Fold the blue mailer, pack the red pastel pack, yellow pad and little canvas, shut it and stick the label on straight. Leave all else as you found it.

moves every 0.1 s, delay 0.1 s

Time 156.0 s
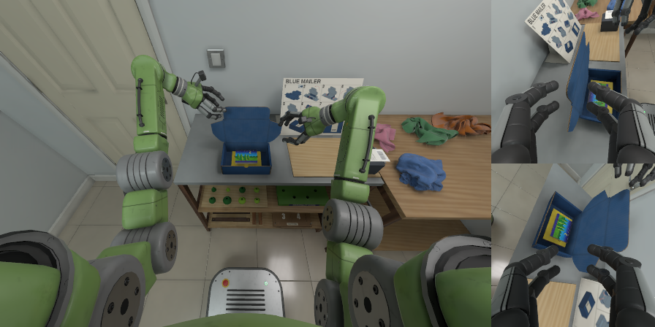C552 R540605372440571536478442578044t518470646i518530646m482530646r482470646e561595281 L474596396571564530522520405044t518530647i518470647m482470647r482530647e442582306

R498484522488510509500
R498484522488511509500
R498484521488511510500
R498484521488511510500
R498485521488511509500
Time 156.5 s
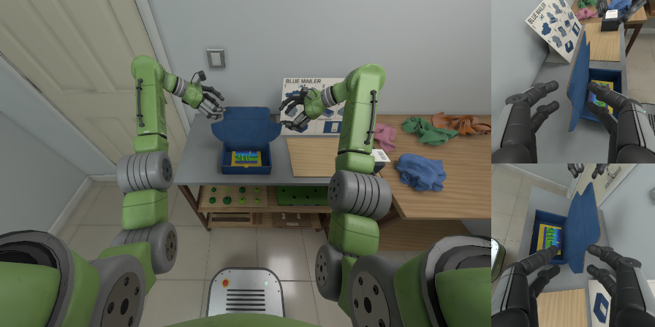C552 R539597384433568531504461592044t518470646i518530646m482530646r482470646e564584293 L474596396571564530522520405044t518530647i518470647m482470647r482530647e442582305

R495487522489510509500
R486499522491509508500
R478510521494507505500
R482510513497504503500
hold
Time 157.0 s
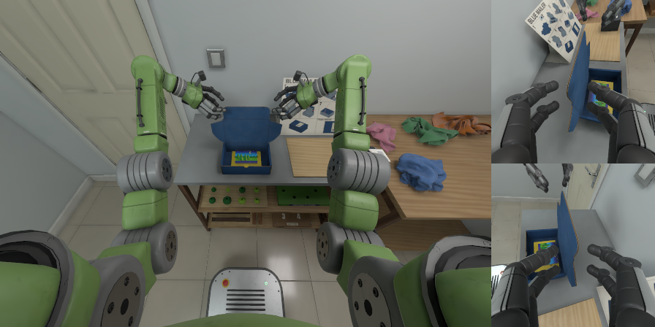C552 R532595396429564529521480596044t518470646i518530646m482530646r482470646e564576303 L474596396571564530522520405044t518530647i518470647m482470647r482530647e442582305

L500499498
hold
R500500498
hold
R498500499
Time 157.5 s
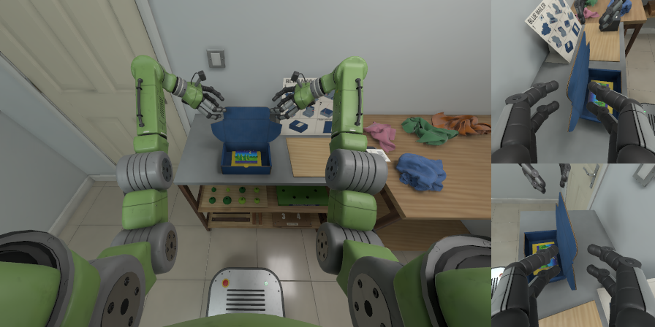C552 R532596396429564530522480595044t518470646i518530646m482530646r482470646e563577304 L474596396571564530522520405044t518530647i518470647m482470647r482530647e442582305

R498500499 L499499499
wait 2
R500499498
hold
R496502500t500505500i500495500m500496500r500505500 L503503500t500495500i500505500m500505500r500495500
R490507502 L507507502
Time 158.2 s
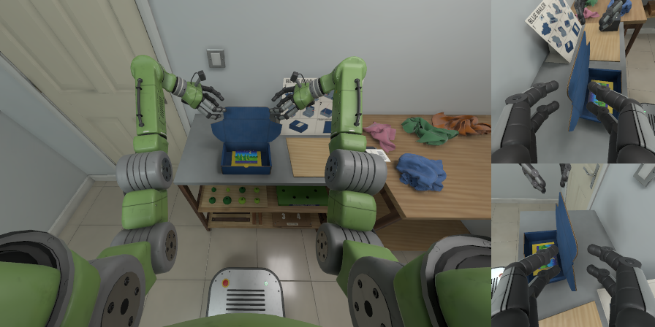C552 R531596396429564530522480595044t518470646i518530646m482530646r482470646e563578304 L474596396571564530522520405044t518530647i518470647m482470647r482530647e442582305

R486511504t500505500m500496500r500505500 L511511503t500495500i500505500m500505500r500495500
R485512504t500505500i500496500m500496500r500505500 L513512504t500495500i500505500m500505500r500495500
R485512504t500505500i500496500m500496500r500505500 L512512504t500495500i500505500m500505500r500495500
R486512504t500505500i500496500m500496500r500505500 L512511504t500495500i500505500m500505500r500495500
R488508502t500505500i500496500m500496500r500505500 L510509502t500495500i500505500m500505500r500495500
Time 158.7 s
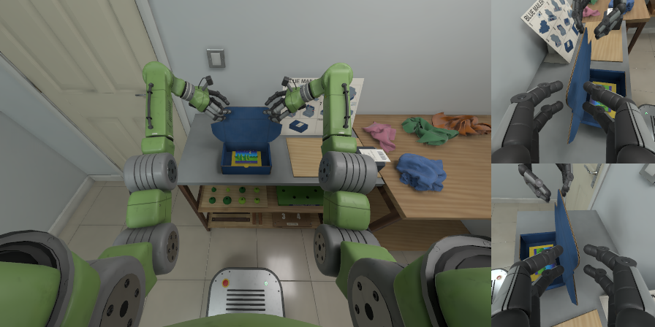C552 R525602399429564530522480595029t518479646i518523646m482524646r482478646e560580305 L479601399571564530522520405028t518522647i518477647m482477647r482523647e445585306

R494504500t500504500i500496500m500496500r500505500 L505503500t500495500i500505500m500505500r500495500
Rt500504500i500496500m500496500r500505500 Lt500495500i500506500m500506500r500495500
Rt500504500i500496500m500496500r500505500 Lt500495500i500506500m500506500r500495500
Rt500504500i500496500m500496500r500505500 Lt500495500i500506500m500506500r500495500
Rt500504500i500496500m500496500r500505500 Lt500495500i500506500m500506500r500495500
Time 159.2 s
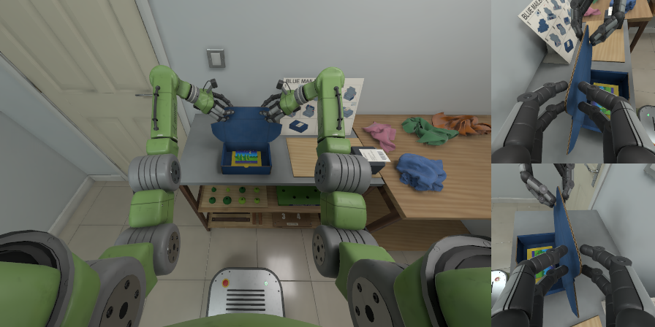C552 R521604400429564530522480595016t518486646i518518646m482518646r482485646e558582306 L482604400571564530522520405012t518514647i518485647m482485647r482516647e446586307

Rt500504500i500496500m500496500r500505500 L500500499t500495500i500506500m500506500r500495500
Rt500504500i500496500m500496500r500505500 Lt500495500i500506500m500506500r500495500
R500499497504499499500t500504500i500496500m500496500r500505500 L500500497504501501500t500495500i500506500m500506500r500495500
R500500494510497498500t500504500i500496500m500496500r500505500 L500501494509502501500t500501500i500501499m500501499r500495500
R500502492513496498500t500504500i500496500m500496500r500501500 L500502491513503502500t500495497i500510495m500509496r500493497
